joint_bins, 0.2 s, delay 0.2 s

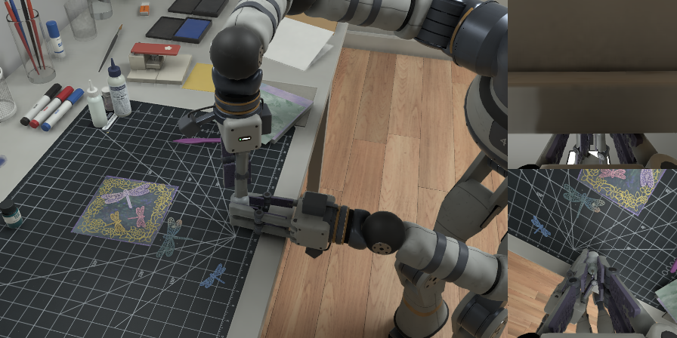R joints 135 33 79 75 -76 -92 -118, 525 -203 82, 1 0 -100, -37 -93 -1, 16. L joints 54 -4 133 87 -160 -18 -3, 521 -198 26, 63 -78 0, 78 63 0, 29. Torso joints 345. Camera 856 292 648, -44 -60 -67, -81 59 0

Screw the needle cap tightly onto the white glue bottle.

127 128 127 128 127 130 128 23 128 128 128 128 128 128 128 49 128
